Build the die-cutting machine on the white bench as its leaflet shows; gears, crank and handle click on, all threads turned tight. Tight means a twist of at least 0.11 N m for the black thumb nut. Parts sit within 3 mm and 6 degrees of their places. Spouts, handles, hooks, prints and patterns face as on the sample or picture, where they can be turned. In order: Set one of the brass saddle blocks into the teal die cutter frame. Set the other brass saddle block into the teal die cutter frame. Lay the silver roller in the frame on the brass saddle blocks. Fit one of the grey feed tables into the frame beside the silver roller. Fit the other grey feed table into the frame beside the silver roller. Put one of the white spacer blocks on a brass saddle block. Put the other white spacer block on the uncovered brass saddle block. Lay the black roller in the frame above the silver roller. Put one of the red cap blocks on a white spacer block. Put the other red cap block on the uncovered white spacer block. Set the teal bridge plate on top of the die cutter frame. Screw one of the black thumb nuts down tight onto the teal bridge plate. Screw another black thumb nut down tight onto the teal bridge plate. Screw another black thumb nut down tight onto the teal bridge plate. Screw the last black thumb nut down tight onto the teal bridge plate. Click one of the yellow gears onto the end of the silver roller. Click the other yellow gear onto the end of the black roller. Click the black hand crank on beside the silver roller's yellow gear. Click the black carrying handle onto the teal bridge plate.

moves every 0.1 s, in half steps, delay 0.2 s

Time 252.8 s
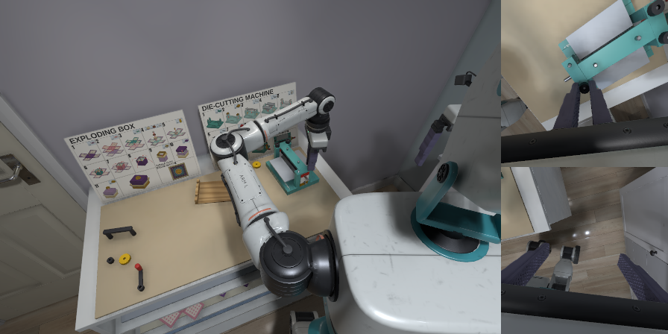C546 R627637373500600500600500498128e688586333 L544671407500600500511500599018e479613368

L497500504500610500500
L497500504500610500500
L497500504500610500500e503496501
L497500504500610500500
L497500504500610500500
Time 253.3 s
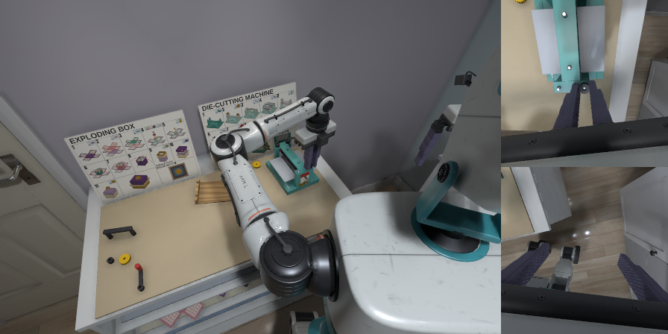C546 R627637373500600500600500498128e688586333 L544671406501600500591500540018e479613368

L497500504500610500500
L499500503500610500500e503494501
L499500503500602500510
L499500503500564500500
hold
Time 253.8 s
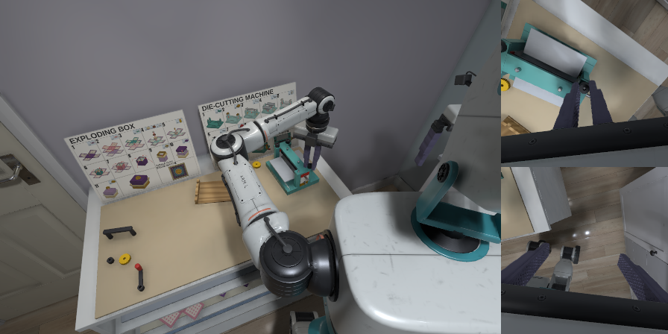C546 R627637373500600500600500498128e688586333 L543671406500600499581499441018e480613368

L499500503500504500500
hold
hold
hold
hold
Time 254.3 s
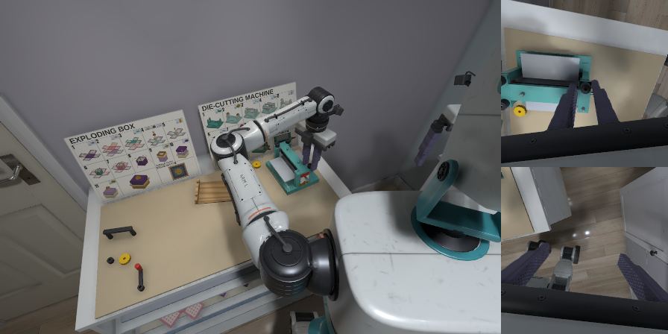C546 R627637373500600500600500498128e688586333 L543671407500600499561499421028e480613368

L500500500500452500500
L500500500500406500500
Re500502500 L500500500500392500500e497496499
L500500500500390500500
L500500500500390500500
L500500500500390500500
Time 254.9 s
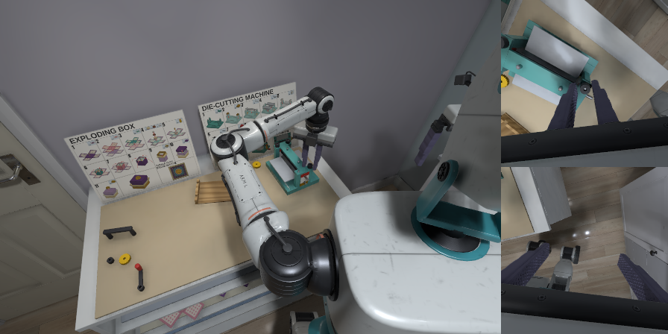C546 R627637373500600500600500498128e688586333 L543671407500600499593499464028e480613368

L500500500501390502500e503496501
L500500500500390500500
L500500500500390500500
L500500500500388500500
L500500500500388500500e500498500
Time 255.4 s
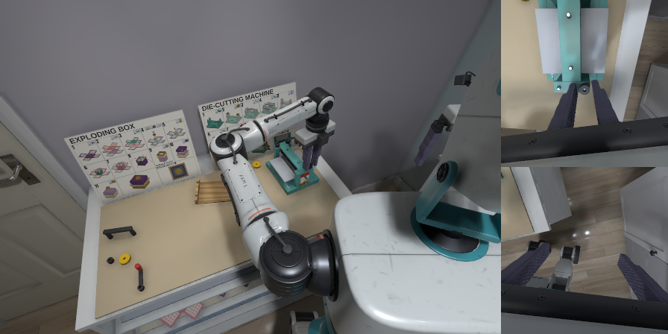C546 R627637373500600500600500498128e688586333 L543671407501600500578499562028e479613368

L500500500500390500500
L500500500500390500500
L500500500500390500500e502496499
L500500500500390500500
L500500500500390500500
